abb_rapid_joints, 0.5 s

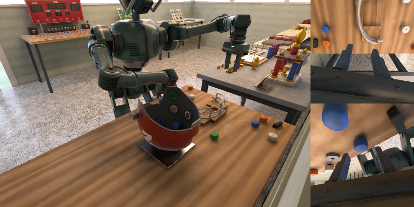R joints 77 10 -100 102 -71 73 -80, 235 59 59, -55 14 -82, -25 -97 1, 54. L joints 115 58 -102 97 -76 96 -50, 463 309 262, 1 -2 -100, -100 -3 -1, 40. Torso joints 320. Base. Camera 1020 -420 556, -75 41 -51, 48 88 0
T_ROB_R: MoveAbsJ [76.7,10.4,-99.6,101.8,-71.1,72.8,-79.8], vmax, fine, tool0;
T_ROB_R: g_MoveTo 54.4;
T_ROB_L: MoveAbsJ [114.6,58.1,-102.1,97.0,-75.9,96.1,-49.6], vmax, fine, tool0;
T_ROB_L: g_MoveTo 39.9;
Set_torso [320.4];
Set_base [0.0,0.0,0.0];

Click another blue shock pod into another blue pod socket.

T_ROB_R: MoveAbsJ [75.8,10.0,-100.3,102.0,-72.2,71.6,-79.4], vmax, fine, tool0;
T_ROB_L: MoveAbsJ [114.7,57.9,-102.2,97.1,-76.1,96.4,-49.4], vmax, fine, tool0;
